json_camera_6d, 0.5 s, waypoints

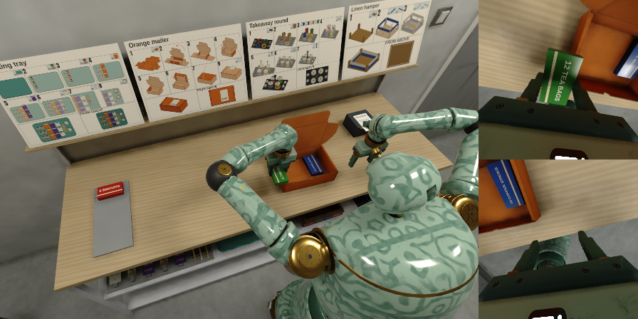R 496 9 1058, -1 60 80, 96 -21 17, 75. L 160 48 1072, 0 62 78, 96 -21 16, 56. Base. Camera 1007, -1 -61 -79
{"right": {"position": [0.496, 0.009, 1.058], "rotation": [-0.270, -0.771, 0.577, 0.963, -0.212, 0.168], "gripper": 0.075}, "left": {"position": [0.160, 0.048, 1.072], "rotation": [-0.266, -0.754, 0.601, 0.964, -0.210, 0.165], "gripper": 0.056}, "base": [0.000, 0.000, 0.000]}

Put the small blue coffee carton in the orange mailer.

{"right": {"position": [0.497, 0.010, 1.057], "rotation": [-0.269, -0.764, 0.586, 0.963, -0.215, 0.162], "gripper": 0.075}, "left": {"position": [0.230, 0.018, 1.148], "rotation": [-0.258, -0.759, 0.598, 0.966, -0.209, 0.152], "gripper": 0.046}, "base": [0.000, 0.000, 0.000]}
